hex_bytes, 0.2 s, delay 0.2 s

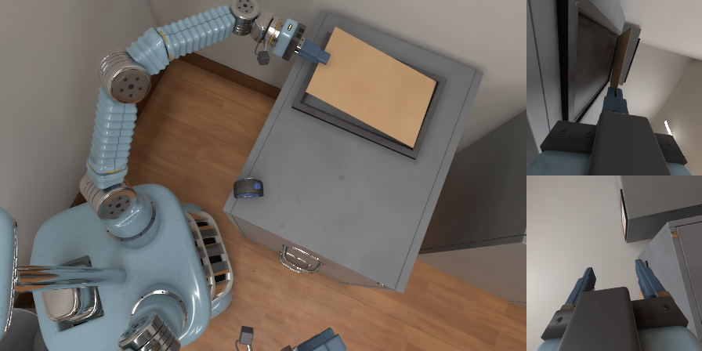R 117 769 -121, 88 0 48, 0 100 0, 74. L 139 884 513, 89 21 -41, 21 -98 -3, 2. Camera 961, -1 97 24, 100 1 0

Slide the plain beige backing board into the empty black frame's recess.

8008008008008008003738017D880C7ED7F985BFF5
